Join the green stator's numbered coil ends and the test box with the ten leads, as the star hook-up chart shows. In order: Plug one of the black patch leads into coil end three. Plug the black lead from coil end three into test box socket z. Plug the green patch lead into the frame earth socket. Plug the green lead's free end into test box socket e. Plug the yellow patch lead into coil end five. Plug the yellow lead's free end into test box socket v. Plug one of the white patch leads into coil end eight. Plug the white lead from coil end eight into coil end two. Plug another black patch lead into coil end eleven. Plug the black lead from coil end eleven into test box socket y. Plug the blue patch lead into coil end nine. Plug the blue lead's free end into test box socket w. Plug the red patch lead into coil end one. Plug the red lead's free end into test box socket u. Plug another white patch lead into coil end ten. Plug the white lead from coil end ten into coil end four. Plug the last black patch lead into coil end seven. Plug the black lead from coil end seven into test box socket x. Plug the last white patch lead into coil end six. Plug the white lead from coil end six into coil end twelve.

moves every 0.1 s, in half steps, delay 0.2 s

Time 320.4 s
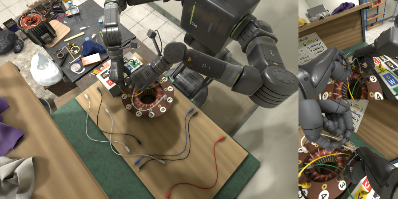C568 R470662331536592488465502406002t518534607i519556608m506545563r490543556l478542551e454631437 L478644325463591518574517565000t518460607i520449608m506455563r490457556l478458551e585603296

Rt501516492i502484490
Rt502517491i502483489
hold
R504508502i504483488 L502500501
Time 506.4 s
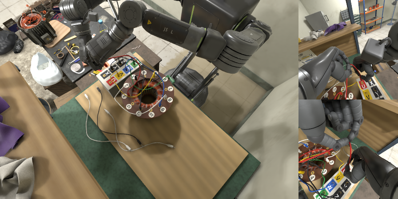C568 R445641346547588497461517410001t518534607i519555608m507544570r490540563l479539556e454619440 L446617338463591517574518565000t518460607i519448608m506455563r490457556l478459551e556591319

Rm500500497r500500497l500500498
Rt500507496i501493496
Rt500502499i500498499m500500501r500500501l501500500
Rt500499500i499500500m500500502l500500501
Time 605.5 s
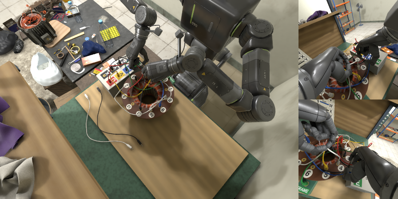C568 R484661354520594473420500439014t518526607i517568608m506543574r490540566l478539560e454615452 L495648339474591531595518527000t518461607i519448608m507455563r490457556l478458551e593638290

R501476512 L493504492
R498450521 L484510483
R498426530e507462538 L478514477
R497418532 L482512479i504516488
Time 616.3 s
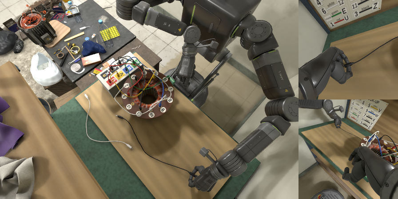C568 R546671338530594484452500412014t518526607i517568608m506543574r490540566l478539560e472613403 L546699232480597512549499587001t517466606i519443608m506456566r490458559l479460553e634645294

L557500577497474494500i501505498m500500498
L548502584498478495500t501495498i501505497m500500497r500499498l500499498
L537502589500484496500i501506497m500499498
L526502593500490496500t500493498i500507497
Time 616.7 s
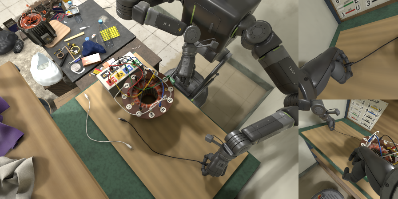C568 R546671338530594483452500412014t518526607i517568608m506543574r490540566l478539560e472613403 L559700246482598505530501595001t518466606i519444608m506456565r490457558l478459552e648639299

L516500594t500493497r500500499
L511500596502498496500
L509500595502500496500
L509502595
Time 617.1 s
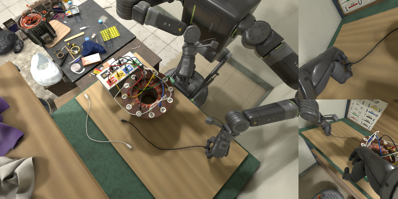C568 R546671338530594483452500412014t518526607i517568608m506543574r490540566l478539560e472613403 L564700262484599503524501597001t517465606i519444608m506455563r490457557l478458551e654636302

L509508586501500498500t501495498i501505497
L507514573499500497500m500500499
L503522547t501497499i501503498m500500501
L499526520t501498499i501502499r500500501l500500501
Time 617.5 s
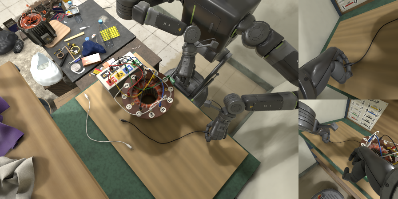C568 R546671338530594483452500412014t518526607i517568608m506543574r490540566l478539560e472613403 L566701281485599503523500597001t517465606i519444608m506455563r490457556l478458551e656634304

L500518504t500499500i500501500m500500501r500500501
L500506500t499500500i499500500m500500499r500500499l500500499
Lt500501500i500499500m500500499r500500499l500500499
L499498502t500502499i500498499
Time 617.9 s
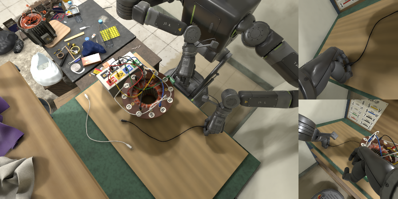C568 R546671338530594483452500412014t518526607i517568608m506543574r490540566l478539560e472613403 L567706286486599503523500597002t517466607i519444609m506455564r490457557l478458552e655636303

Lt500503500i500498499
Lt500506500i499493499m500500502r500501502l500500501
Lt500507501i499490500m500501505r500503503l501501504
Lt500504500i499492500m500502508r500502506l501503504
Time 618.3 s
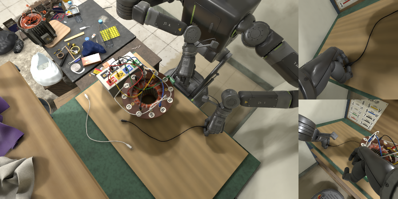C568 R546671338530594483452500412014t518526607i517568608m506543574r490540566l478539560e472613403 L567706286486599503523500597005t517468606i518442608m506455563r490457556l478458551e655636303

Lm500501508r500501504l500501503
Lr500500503l501502503
Lm500500503r500500502l501502503
L499492502r500500502l501501503
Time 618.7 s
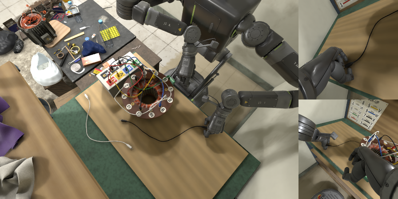C568 R546671338530594483452500412014t518526607i517568608m506543574r490540566l478539560e472613403 L567706286486599503523500597014t517474607i517432608m506457571r490460561l478460555e655636303

L499468502m500500501r500500502
L498442499500502500500r500500502
L496434491498514499500r500500502l500500501
L490444484498526499500l500500501
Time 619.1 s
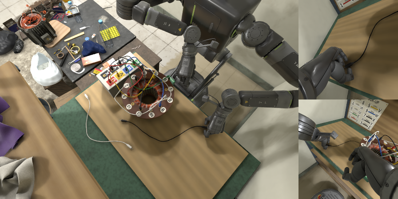C568 R546671338530594483452500412014t518526607i517568608m506543574r490540566l478539560e472613403 L567704286486599503523500597014t517474607i517432608m506457574r490460564l479462558e656636304

L486464475498534499500
L484484474496538498500
L485494472496540498500
L484494474496540498500
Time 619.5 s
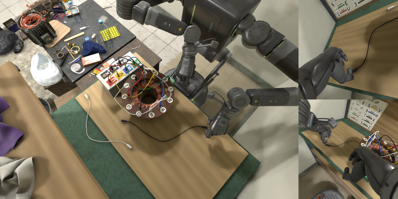C568 R546671339530594483452500412014t518526607i517568608m506543574r490540566l478539560e472613403 L565693282488599504541501591014t517474607i517432608m506456574r490460566l479461559e659630306

L485494472496540498500
L484494474496540498500
L484494474496540498500
L484494474496540500500
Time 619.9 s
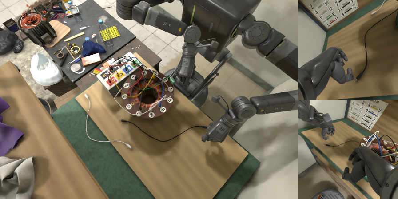C568 R546671338530594483452500412014t518526607i517568608m506543574r490540566l478539560e472613403 L563692277491599505562502578014t517474607i517432608m506456574r490460566l479461559e659630306

L485494472496540500500
L485494472496540498500
L484494474496540498500
L484494474496540498500
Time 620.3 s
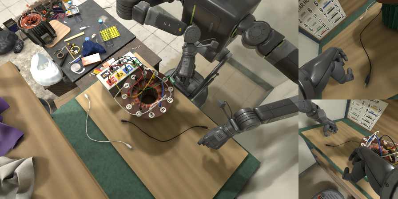C568 R546671338530594483452500412014t518526607i517568608m506543574r490540566l478539560e472613403 L559692270493600505583503555014t517474607i517432608m506456574r490460566l479461559e656633304

L486494475495540497500
L486494475495540497500e469514482
L486494475496542498500
L484492474496542498500
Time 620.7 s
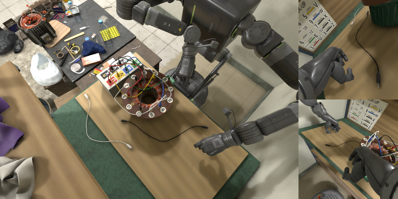C568 R546671338530594483452500412014t518526607i517568608m506543574r490540566l478539560e472613403 L557691265496600504595503530014t517474607i517432608m506456574r490460566l479461559e651637301

L484494474496540498500
L486494475494540499500
L487494473494540499500
L487494473496540498500
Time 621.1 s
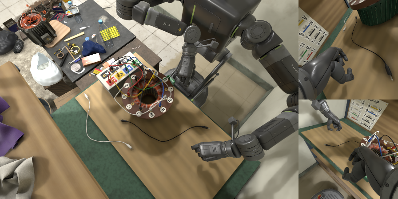C568 R545671338530594483452500412014t518526607i517568608m506543574r490540566l478539560e472613403 L554690260498600504600502505014t517474607i517432608m506456574r490460566l479461559e644640297

L486494475497536496500
L486494479496534498500
L492496489496522498500
L498496499498508499500
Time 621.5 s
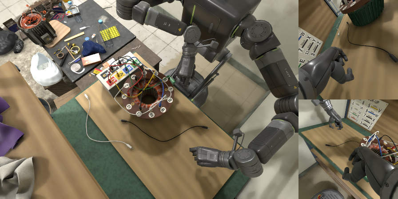C568 R545671338530594483452500412014t518526607i517568608m506543574r490540566l478539560e472613403 L551689254500600502597501477014t517474607i517432608m506456574r490460566l479461559e633643293

hold
hold
hold
hold
